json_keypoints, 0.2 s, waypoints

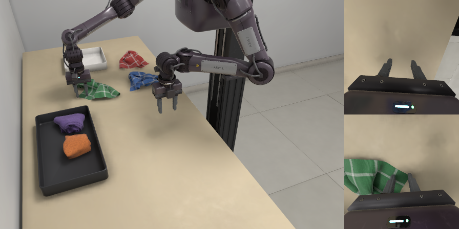R 579 -202 13, 0 0 -100, 99 -12 0, 34. L 269 169 91, 0 0 -100, -100 0 0, 52. Base. Camera 620 1109 803, -29 -75 -60, -93 37 0
{"right": {"points": [578.7, -201.7, 133.2, 551.8, -198.9, 13.2, 605.5, -205.3, 13.2]}, "left": {"points": [269.6, 168.6, 210.6, 233.2, 169.2, 90.7, 305.6, 169.1, 90.6]}, "base": [0.0, 0.0, 0.000]}

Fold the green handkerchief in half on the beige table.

{"right": {"points": [571.9, -201.5, 131.2, 551.6, -199.5, 11.2, 591.4, -204.2, 11.1]}, "left": {"points": [269.5, 168.4, 210.8, 233.1, 169.1, 90.8, 305.5, 169.0, 90.7]}, "base": [0.0, -0.2, 0.000]}
